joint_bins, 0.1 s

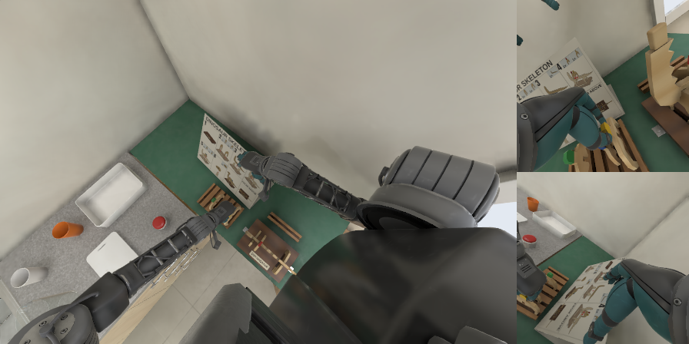R joints -27 10 -13 143 -8 -79 16, 343 -183 337, 0 0 -100, 100 0 0, 96, tips 15 -12 123, 21 106 124, 4 106 125, -13 107 122. L joints 71 17 -134 89 55 -7 10, 341 -18 133, 0 0 -100, -1 100 0, 9, tips 15 -29 125, 16 -62 125, 6 -44 67, -10 -41 59. Torso joints 752. Base. Camera 193 -40 977, 20 -24 -95, -77 -64 0

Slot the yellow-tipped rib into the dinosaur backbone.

128 128 128 128 128 128 128 255 128 128 128 128 128 128 128 128 128 128 128 128 134 132 130 138 128 123 129 0 128 128 128 128 128 128 128 128 128 128 128 128 128 128 128 128
